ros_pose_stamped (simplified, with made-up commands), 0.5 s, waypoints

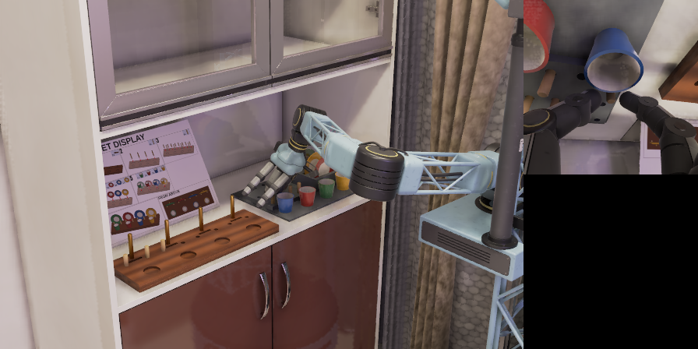R 653 351 67, 40 15 -91, -24 97 6, 21, tips 0 -23 176, 30 125 157, 0 21 178, -30 125 157. Camera -949 1700 970, 72 -58 -37, -63 -77 -1
pose: {position: {x: 0.6528, y: 0.3514, z: 0.0674}, orientation: {x: -0.113, y: 0.970, z: 0.054, w: 0.210}}
gripper: {position: 0.0205}
thumb: {thumb_x: 0.0000, thumb_y: -0.0230, thumb_z: 0.1756}
index: {index_x: 0.0303, index_y: 0.1248, index_z: 0.1567}
middle: {middle_x: 0.0000, middle_y: 0.0208, middle_z: 0.1779}
ring: {ring_x: -0.0303, ring_y: 0.1247, ring_z: 0.1570}

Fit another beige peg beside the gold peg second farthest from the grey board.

pose: {position: {x: 0.6573, y: 0.3537, z: 0.0574}, orientation: {x: -0.114, y: 0.969, z: 0.055, w: 0.211}}
gripper: {position: 0.0207}
thumb: {thumb_x: 0.0000, thumb_y: -0.0227, thumb_z: 0.1754}
index: {index_x: 0.0303, index_y: 0.1245, index_z: 0.1570}
middle: {middle_x: 0.0000, middle_y: 0.0208, middle_z: 0.1781}
ring: {ring_x: -0.0303, ring_y: 0.1246, ring_z: 0.1571}
